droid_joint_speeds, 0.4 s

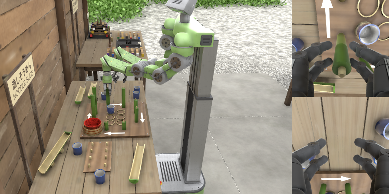R joints 35 -11 72 45 131 134 -84, 440 -451 131, 0 0 -100, -100 1 0, 51, tips 19 -33 147, 18 34 146, -18 34 146, -18 -34 147. L joints -41 43 34 17 38 -114 -12, 530 -192 152, -1 0 -100, 1 100 0, 30, tips 19 23 147, 18 -23 147, -18 -23 147, -18 24 147. Torso joints 706. Base. Camera 422 1646 1086, -9 -88 -47, -100 8 3

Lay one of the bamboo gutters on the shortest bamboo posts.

[0.00, 0.00, 0.01, -0.01, 0.00, 0.00, 0.00, 0.59, 0.000, 0.000, 0.000, 0.000, 0.000, 0.000, 0.000, 0.000, 0.000, 0.000, 0.000, 0.000, 0.00, -0.01, 0.33, -0.09, 0.19, -0.35, 0.20, 0.50, 0.000, 0.046, 0.000, 0.000, -0.046, 0.000, 0.000, -0.045, 0.001, 0.000, 0.045, -0.001, 0.000, 0.000, 0.000, 0.000]
